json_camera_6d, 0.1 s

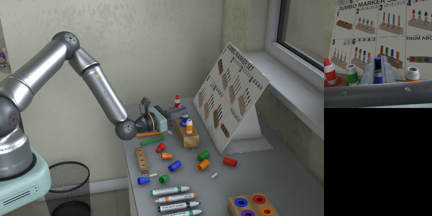R 78 10 1422, 89 -28 35, 44 40 -80, 10. Base. Camera 763, -2 -89 -46
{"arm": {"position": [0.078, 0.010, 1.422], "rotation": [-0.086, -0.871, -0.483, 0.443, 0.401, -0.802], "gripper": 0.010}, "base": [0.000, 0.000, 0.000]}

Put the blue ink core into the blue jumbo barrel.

{"arm": {"position": [0.078, 0.010, 1.422], "rotation": [-0.091, -0.874, -0.478, 0.443, 0.395, -0.805], "gripper": 0.021}, "base": [0.000, 0.000, 0.000]}
